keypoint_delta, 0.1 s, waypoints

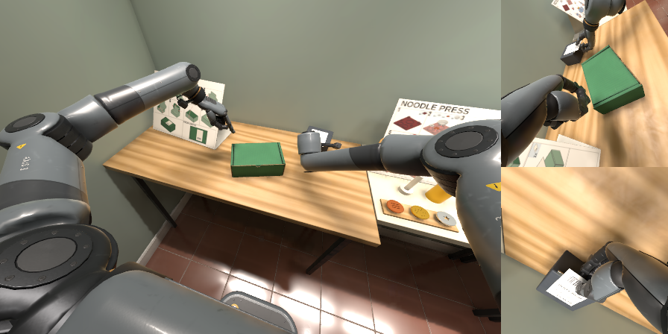R 291 478 590, 46 11 88, -6 99 -10, 8, tips 17 35 124, 25 60 125, 6 60 125, -13 40 67. L -131 395 575, -6 100 0, -97 -5 -22, 0, tips 35 -77 94, 29 -106 123, 6 -40 65, -13 -37 59. Head 18 47. Camera 1353, 0 73 68, 100 0 0

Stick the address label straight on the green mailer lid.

R500499499500508500501494501t500504500i499495500m500496500r500500500 L500501500t501500501i500496498m500500501r500499500
